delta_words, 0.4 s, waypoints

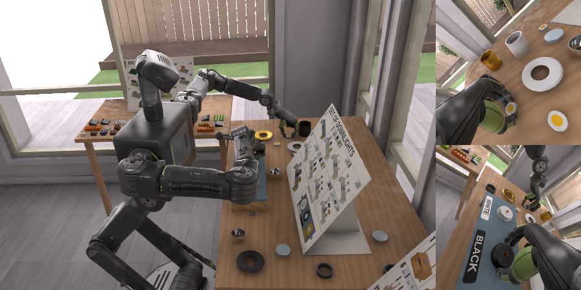R 68 852 1229, 4 100 0, 42 -2 91, 54, tips 15 12 125, 24 81 125, 6 81 126, -10 40 66, -21 39 59. L 268 916 1542, 0 100 0, -99 0 11, 21, tips 15 -30 124, 23 -68 125, 6 -65 125, -10 -40 63, -21 -39 56. Base. Camera 1752, -4 52 85, 100 8 0

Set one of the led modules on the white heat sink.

R left 8 up 32 near 36 tipleft 1 open 1t500500500i500501500m500500500r500500500l500500499 L left 18 up 46 near 17 cw 5 close 15t500493498i499504499m500503499r500500496l500499497 B500500500
